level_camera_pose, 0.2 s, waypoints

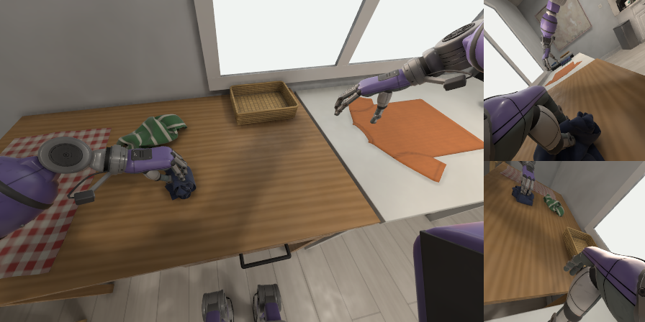R 360 327 417, 0 100 0, -91 0 42, 90, tips 15 -6 124, 21 100 125, 4 99 125, -12 100 121. L -175 397 233, 29 95 11, -89 31 -34, 8, tips 16 -28 125, 22 -51 126, 7 -50 126, -13 -50 123. Base. Head -6 54. Camera 1259, 0 81 59, 100 0 0
R590582354500600500409500542090t500500500i500500500m500500500r500500500 L456599308529595511411531466008t500500500i500500500m500500500r500500500 B500500500 E500500

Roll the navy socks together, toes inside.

R590582354500600500409500542091i500501500 L452602307540590516416543467000t504459482i497524488m498512493r500503498
